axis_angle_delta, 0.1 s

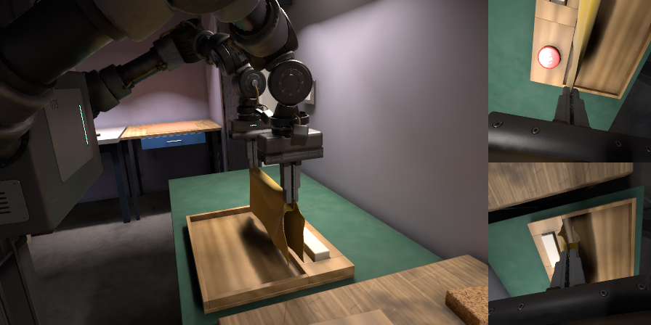R 547 -182 175, 0 0 -100, -100 -6 0, 3. L 532 65 175, 0 1 -100, -100 -6 0, 2. Base. Camera 362 -684 393, 19 95 -27, 98 -21 -6

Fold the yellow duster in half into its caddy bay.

right position: -1.2 0.0 -2.3; rotation: -0.81 -0.31 -0.50 0.3; gripper: 0.6
left position: -1.2 0.0 -2.4; rotation: -0.96 0.17 0.20 0.7; gripper: 0.0
base: 0.0 0.0 0.0
